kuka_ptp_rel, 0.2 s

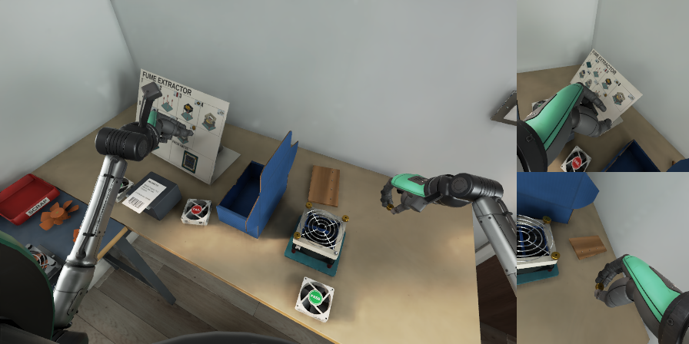R joints 22 26 -18 79 45 -60 -26, 542 -227 146, 1 -1 -100, 83 55 0, 10, tips 15 34 125, 24 58 125, 6 59 125, -10 43 56, -22 42 50. L joints -2 16 11 117 9 -58 73, 523 334 305, 65 -41 -64, -54 -84 0, 8, tips 15 -31 124, 15 -63 125, 7 -44 75, -10 -40 66, -21 -39 60. Torso joints 454. Base. Head 15 48. Camera 76 20 712, 65 17 -74, 26 -97 0

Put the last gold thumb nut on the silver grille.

R: PTP_REL {A1 1.12, A2 1.35, A3 -2.98, A4 -0.51, A5 10.63, A6 -5.59, A7 -17.20}
R: GRIP(0.0)
L: PTP_REL {A1 0.03, A2 0.00, A3 -0.01, A4 -0.05, A5 0.00, A6 0.01, A7 -0.01}
L: GRIP(7.8)
